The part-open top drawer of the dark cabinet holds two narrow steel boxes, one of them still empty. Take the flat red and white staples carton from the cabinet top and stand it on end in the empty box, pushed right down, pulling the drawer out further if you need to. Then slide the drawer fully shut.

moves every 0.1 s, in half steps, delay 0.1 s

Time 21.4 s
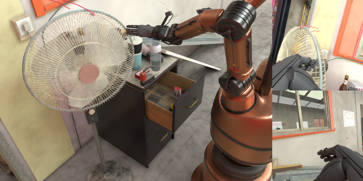C540 R578657586415545529517472594081t513490603i518589604m503590605r489590602e666593538 L494637523465534587593523529081t513510603i518411604m503411605r489410602e575593437

hold
Lm500501500
Li498500500m500516499r500509501
Li496500500m500537488r500536496
Li496500500m501547468r502554473
Li497500500m502536463r502544457
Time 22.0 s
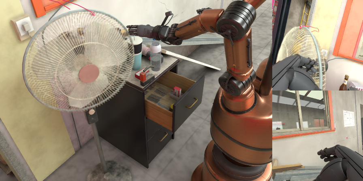C540 R578657586415545529517472594081t513490603i518589604m503590605r489590602e666593538 L494637523465534587593523529069t513510603i514411604m504447593r489446597e575593437

Lm501516473r502521462
Lm501504488r501504480
Lm500501494
Lt500499500i500501500m500500496r500499495
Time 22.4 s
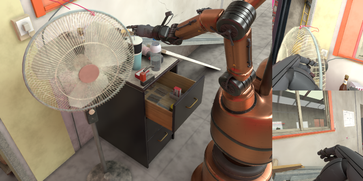C540 R578657586415545529517472594081t513490603i518589604m503590605r489590602e666593538 L494637523464534587593523529061t513510603i513411604m505463566r492467559e575593437

L506504506497502500500t500488501i500511501m500500497
L511512517492506503500t500491501i500509501
L520522531484512504500t500493501i500508501
L530532544477516503500
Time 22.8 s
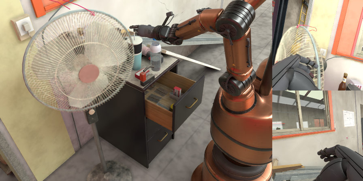C540 R578657586415545529517472594081t513490603i518589604m503590605r489590602e666593538 L497640526468539587594526523047t513501604i513421605m505463563r491466555e574593438

L537538551473520504500t500490501i500511501m500500499r500500499
L539540555472522506500t500499500i500501500m501500500r500501500
L534542554473522504500t500489500i500511500m500500499r500500499
L527544552472522503500t500502499i500496499m500500501r500500501
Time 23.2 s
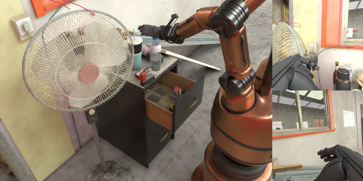C540 R578657586415545529517472594081t513490603i518589604m503590605r489590602e666593538 L505649538479555581595532503038t513496605i513427606m506463562r491466555e570593444

L517548548472522503500
L509552545473522502500
L503554542473522499500
L496556541472522497500
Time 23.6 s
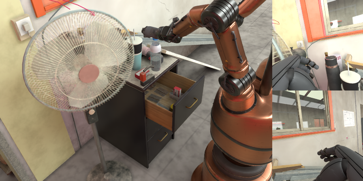C540 R578657586415545529517472594081t513490603i518589604m503590605r489590602e666593538 L508661548491571570593531480042t513498604i513424605m505463563r491466556e564594454

L490556538472524497500
L488558535472524497500
L483560534473522496500
L480562534473522496500
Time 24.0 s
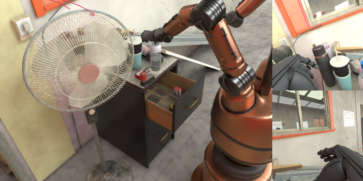C540 R578657586415545529517472594081t513490603i518589604m503590605r489590602e666593538 L506673554503583556589524460042t513498604i513424605m505463563r491466556e559597462

L476562533473524496500
L475562531475524495500
L473564530475522495500
L473564533473522496500
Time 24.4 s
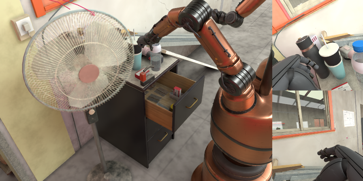C540 R578657586415545529517472594081t513490603i518589604m503590605r489590602e666593538 L501687561514592537581511442042t513498604i513424605m505463563r491466556e550604474

L473564533473522496500
L473564533475522495500
L475568531475522495500
L475572531476522496500
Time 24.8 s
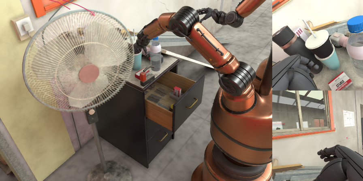C540 R578657586415545529517472594081t513490603i518589604m503590605r489590602e666593538 L496702568522596514569495428042t513498604i513424605m505463563r491466556e542616487

L478576526480516497500
L485580518487510499500
R501498499 L489578511
L490574504
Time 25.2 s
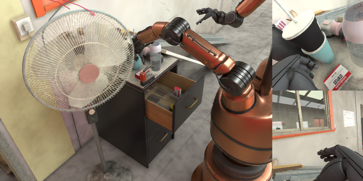C540 R578657586415545529517472594081t513490603i518589604m503590605r489590602e666593538 L492719572525597499561483423042t513498604i513424605m505463563r491466556e536632499

L492564500
L492550500
L494530500
hold
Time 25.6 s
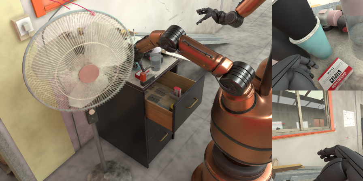C540 R578657586415545529517472594081t513490603i518589604m503590605r489590602e666593538 L490732573525597499561483423042t513498604i513424605m505463563r491466556e533642502

L500502500
hold
hold
L500506497
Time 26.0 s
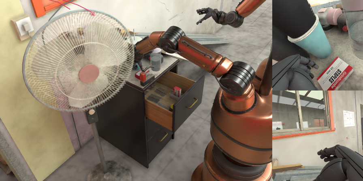C540 R578657586415545529517472594081t513490603i518589604m503590605r489590602e666593538 L489733573525597499561484423042t513498604i513424605m505463563r491466556e533644502

L500520494
L499532493
L496534493501498499500t500498500i500503500
L496532496t500495500i500505500m500500499r500500499
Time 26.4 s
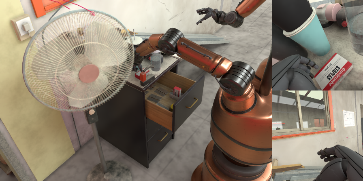C540 R578657586415545529517472594081t513490603i518589604m503590605r489590602e666593538 L489739572525597500562484423041t513498604i513424605m505463563r491466556e531647502

L496528496t500491500i500510500m500500497r500500498
L497518497t500499500i499500500m500500499r501500500
Lm500500501r500500501
Li500496500
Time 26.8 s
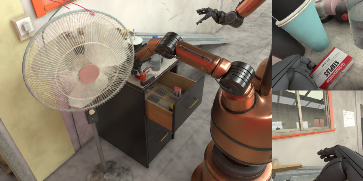C540 R578657586415545529517472594081t513490603i518589604m503590605r489590602e666593538 L488743571525597500562484423034t513493604i513429605m505463561r492466555e530651502

Lt500499500i500502500
Lt500495500i500506500
Lt500494500
Lt500495500i500506500
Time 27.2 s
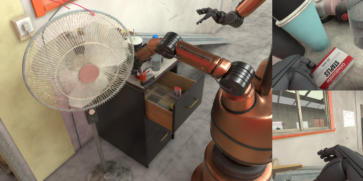C540 R578657586415545529517472594081t513490603i518589604m503590605r489590602e666593538 L488743571525597500562484423032t513491604i512431605m505463563r491466556e530651502

Lt500499500i500501500
Lt500495500i501506500m500500499r500500499
Lt500490499i501510499m500500497r500500497
Lt501488499i501512499
Lm500500497
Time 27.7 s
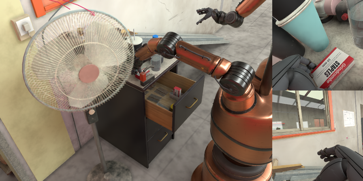C540 R578657586415545529517472594081t513490603i518589604m503590605r489590602e666593538 L488743571525597500562484423030t512490604i513433605m505463561r491466554e530651502

L501496501t501487499i501512499m500500497r500500498
L501488501r500500498
L503482503m500500497r500500498
L503480503
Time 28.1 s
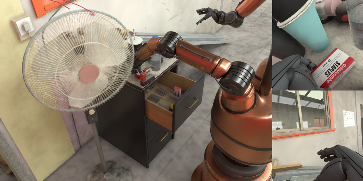C540 R578657586415545529517472594081t513490603i518589604m503590605r489590602e666593538 L488742571525597500562484423029t513490604i513433606m505463557r491466551e530650502

L503484500m500500498r500500498
Lm500500498
hold
Lm500500498r500499498
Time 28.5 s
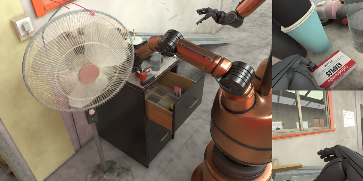C540 R578657586415545529517472594081t513490603i518589604m503590605r489590602e666593538 L489739571525597500562484423029t513489605i513433606m505463554r492466549e531648502

L500498500
L501488501499500499500t501485498i501515497m500499498
L504470504m500499499r500499499
L507454504
L509448503t502484498i502515498r500499499
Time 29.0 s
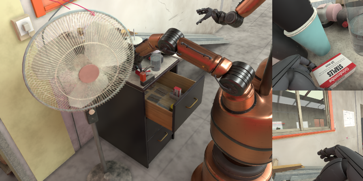C540 R578657586415545529517472594081t513490603i518589604m503590605r489590602e666593538 L489735572526597499562483423029t513489605i512434605m505462553r491465547e532646502

L509444503
L510444501
L511440500
L510436499
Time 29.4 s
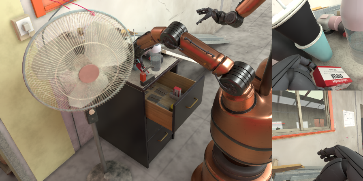C540 R578657586415545529517472594081t513490603i518589604m503590605r489590602e666593538 L491724572526597499562483423029t513489605i512433605m505462553r491464547e534638501

L510438496
L508444497
L506462497
L503482500
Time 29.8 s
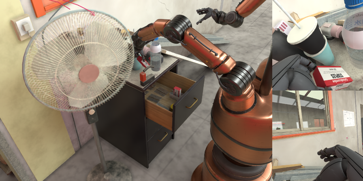C540 R578657586415545529517472594081t513490603i518589604m503590605r489590602e666593538 L493711572526597499562483423029t513489605i512433605m505462553r491464547e538628498

hold
hold
hold
Lt500485498e493504496
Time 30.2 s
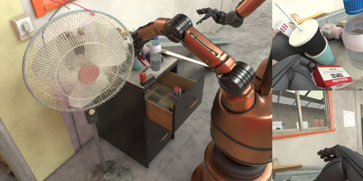C540 R578657586415545529517472594081t513490603i518589604m503590605r489590602e666593538 L493710572526597499562483423029t513489605i512433605m505462553r491464547e538628498

Le484508487
Le480510480
Le479510479
Le480512480
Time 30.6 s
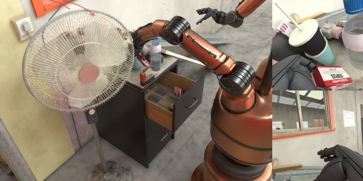C540 R578657586415545529517472594081t513490603i518589604m503590605r489590602e666593538 L493710572526597499562483423029t513489605i512433605m505462553r491464547e535630494

Le480514480
L503490500499500501500e487508485
L507468501496500504500e504488493
L517446503494500509500
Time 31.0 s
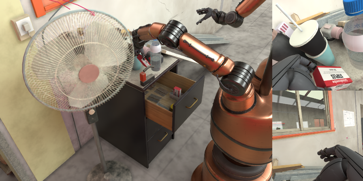C540 R578657586415545529517472594081t513490603i518589604m503590605r489590602e666593538 L494709572525597498562483423029t512489605i512433605m505462553r491464547e532632491

L531426500492498511500
L548430488489496514500
L566454467487496518500
L577480450486496520500
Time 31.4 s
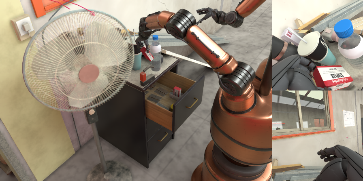C540 R578657586415545529517472594081t513490603i518589604m503590605r489590602e666593538 L504695569514599491565484426029t513489605i512433605m505462553r491464547e544616490

L580496444485496518500
L579512446486496517500
L575530447485496518500
L563550456485494518500
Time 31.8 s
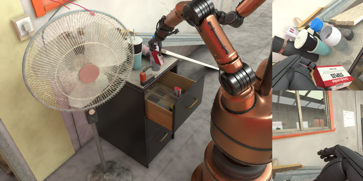C540 R578657586415545529517472594081t513490603i518589604m503590605r489590602e666593538 L518697558502598482569486429029t513489605i512433605m505462553r491464547e555606488

L549570470487494518500e546502553
L531586483489496517500
L516594493489498514500
L508598500490498513500
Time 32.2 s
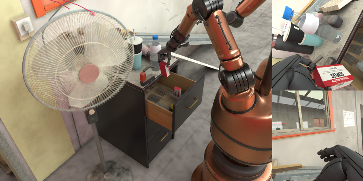C540 R578657586415545529517472594081t513490603i518589604m503590605r489590602e666593538 L527713551490596473573489433029t513489605i513433605m505462553r491464547e566605498

L503598503492496511500
L501596504493496510500
L503596503493498510500
L503598503493498513500
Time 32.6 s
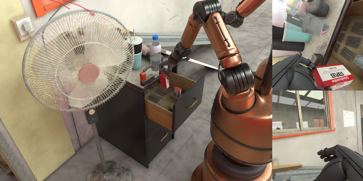C540 R578657586415545529517472594081t513490603i518589604m503590605r489590602e666593538 L527734552482592466575490435029t513489605i513433605m505462553r491464547e571619517

L503598503493498513500
L503596503493496510500
L501596504493496510500
L503592503493498510500
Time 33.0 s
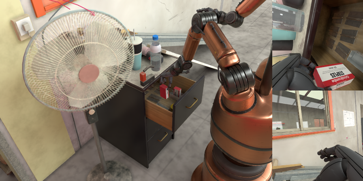C540 R578657586415545529517472594081t513490603i518589604m503590605r489590602e666593538 L527756552476588460578493437029t513489605i513433605m505462553r491464547e573639530

L501584501493498510500
L501566501494498509500
L501544501497500506500
L501522501
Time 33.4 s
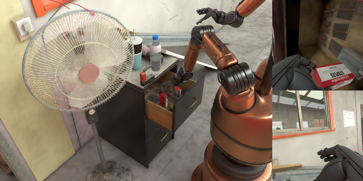C540 R578657586415545529517472594081t513490603i518589604m503590605r489590602e666593538 L528774553470584455579495438029t513489605i513433605m505462553r491464547e575660536

L500506500499500501500
hold
hold
Lt502486498
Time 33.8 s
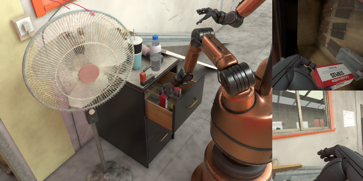C540 R578657586415545529517472594081t513490603i518589604m503590605r489590602e666593538 L528775553469584455579496439029t513489605i513433605m505462553r491464547e575662536

hold
hold
hold
hold
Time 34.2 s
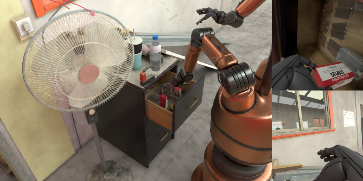C540 R578657586415545529517472594081t513490603i518589604m503590605r489590602e666593538 L528775553469584455579496439029t514489605i513433605m505462553r491464547e575662536

L492508511501502499500
L482518521504502499500t499486498
L478528523506502497500
L479532521504502496500
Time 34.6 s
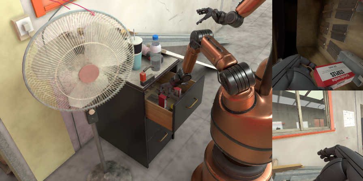C540 R578657586415545529517472594081t513490603i518589604m503590605r489590602e666593538 L525778556470585457578496438029t514489605i513433605m505462553r491464547e574664536

L489538514
L499542504
L500538500
L500530500
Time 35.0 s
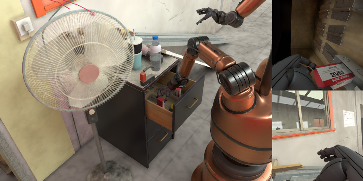C540 R578657586415545529517472594081t513490603i518589604m503590605r489590602e666593538 L523786558471586458578495437029t514489605i513433605m505462553r491464547e571673535

L500522500
L500516500
L500512500
L501508499
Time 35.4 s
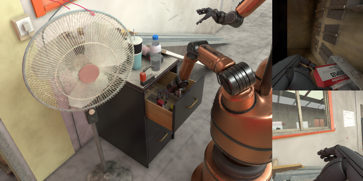C540 R578657586415545529517472594081t513490603i518589604m503590605r489590602e666593538 L523791558471586458578495437029t514489605i513433605m505462553r491464547e570679534

L501504501
L500504500
L501504499
hold
Lt501489499i502511499
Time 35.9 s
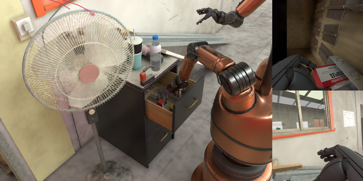C540 R578657586415545529517472594081t513490603i518589604m503590605r489590602e666593538 L523792559470586458578496437029t512489604i512434605m505462553r491464547e570680534

Lt500496500i500504500
L501502499t500501500i500499500
L501500499t500503500i500497500
L501496499t500505500i500495500
L503476500t501509500i501490500m500501504r500501504
L504452501t501507500m500502506
L517438491t500504500i500496500m500501507r500501504
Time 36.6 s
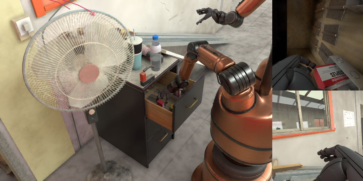C540 R578657586415545529517472594081t513490603i518589604m503590605r489590602e666593538 L523790558471586458578496437038t512495605i512427606m505462553r491464547e571678535

L527440481m500500505r500501505
L520462486i500501500m500500504e494454497
L508486494r500501504e457486486
Le442500479
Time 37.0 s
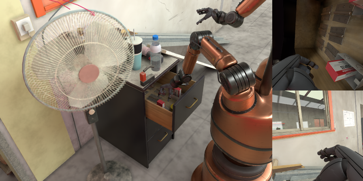C540 R578657586415545529517472594081t513490603i518589604m503590605r489590602e666593538 L527779556471586458577496437043t512499605i512423606m505464561r492466554e572665535

Le442504476
Le443510475
L511478497503500503500t501496500i500504500e463486480
L527442493507498507500
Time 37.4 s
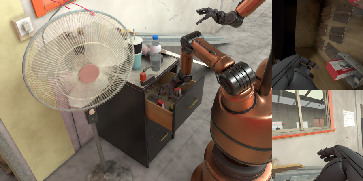C540 R578657586415545529517472594081t513490603i518589604m503590605r489590602e666593538 L527779556471586458578495437043t512499605i513423606m505464562r492466556e560666531

L538416495510494513500t500496500i500504500
L540406500513492515500t500496500i500504500
L545408500514492517500i500504500
L557416494517492520500t500497500i500504500
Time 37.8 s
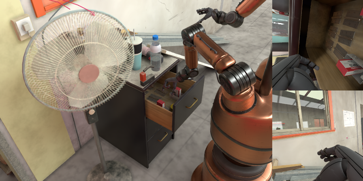C540 R578657586415545529517472594081t513490603i518589604m503590605r489590602e666593538 L535760555464586464580509440035t513494605i513429606m505464562r492466556e565648530

L572436484517492523500t500497500i500504500
L586460473517490523500t500496500i500504500
L596482465516490521500t500496500i500505500
L597496461516490521500t500496500i500505500
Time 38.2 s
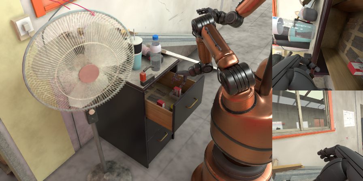C540 R578657586415545529517472594081t513490603i518589604m503590605r489590602e666593538 L549748552454584472581527447030t512491605i513433606m505464562r492466556e575643532

L597504461517492520500t500496500i500506500e577544525
L597512461517492520500t500496500i500506500e554562522
L582532468514492517500t500496500i500506500e540584520
L561558481513492515500t500496500i500506500e544598515
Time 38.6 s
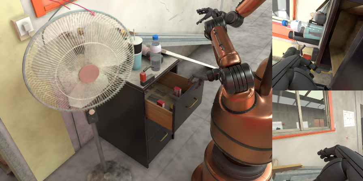C540 R578657586415545529517472594081t513490603i518589604m503590605r489590602e666593538 L570749544443579480578545457022t513486605i513440606m505464562r492466556e590652537

Re501502499 L535576496510494513500t500495500i500506500
L516586504506496508500t500495500i500506500
L503582508504498504500t500495500i501506500
L499570510503500503500t500495500i501506500
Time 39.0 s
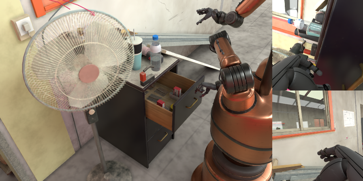C540 R578657586415545529517472594081t513490603i518589604m503590605r489590602e666593538 L579764542436575482575556464013t513481605i513447606m505464562r492466556e599674539

L500548506501500501500t500495500i501506500
L500520503t500495500i501506500
Lt500495500i501506499
Lt500494500i500505499
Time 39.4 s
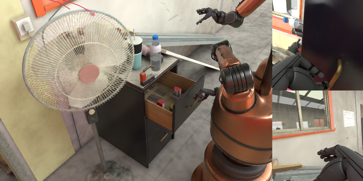C540 R578657586415545529517472594081t513490603i518589604m503590605r489590602e666593538 L579775544435574483574557465003t513475605i514454606m505464562r492466556e602684537

Lt500494500
L492498506t500494500
L479496516t500494500
L472496523501500499500t500494500
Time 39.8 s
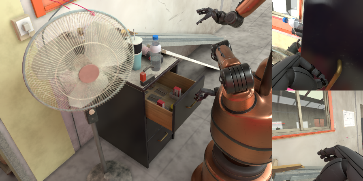C540 R578657586415545529517472594081t513490603i518589604m503590605r489590602e666593538 L578774544435574483574557465000t513469605i514458605m505464562r492466556e602684537

L468498527t500495498i501505498r500500499
L458498534t500495498m500500498r500500498
L445500544i501505498
L435500554t501494498m500499498r500500498
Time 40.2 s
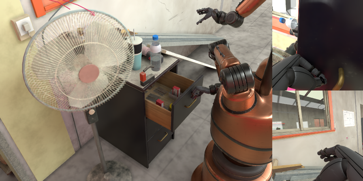C540 R578657586415545529517472594081t513490603i518589604m503590605r489590602e666593538 L571774550435575484575557466000t513467605i514458605m505464561r492466555e598682538

L433500557m500499498r500500498e462504499
L433500557t500495498
L431500556r500499498
L431500556m500500499
